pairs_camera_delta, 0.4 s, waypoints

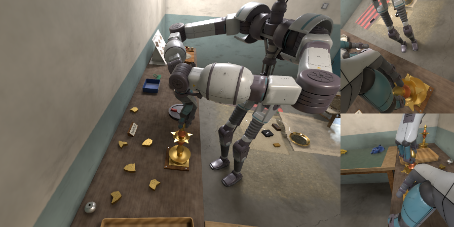R 134 -39 1067, 53 76 36, -31 58 -76, 29, tips 21 24 153, 22 92 155, 9 54 93. L 63 50 890, -27 91 33, -52 15 -84, 21, tips 22 -34 153, 34 -75 155, 9 -77 155. Base. Camera 839, 4 -79 -61

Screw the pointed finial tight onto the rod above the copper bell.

R: position x=+0 y=+0 z=+0 rotation rx=+0.4 ry=-0.1 rz=-0.2 grip=-1 thumb thumb_x=+0 thumb_y=+0 thumb_z=+0 index index_x=-1 index_y=+1 index_z=-1 middle middle_x=+0 middle_y=+0 middle_z=+0 | L: position x=+1 y=+2 z=-3 rotation rx=-2.8 ry=+42.5 rz=+32.8 grip=-15 thumb thumb_x=+0 thumb_y=-14 thumb_z=-4 index index_x=-1 index_y=+7 index_z=-2 middle middle_x=+0 middle_y=+7 middle_z=-3 | base forward=+0 left=+0 turn_left=+0.0
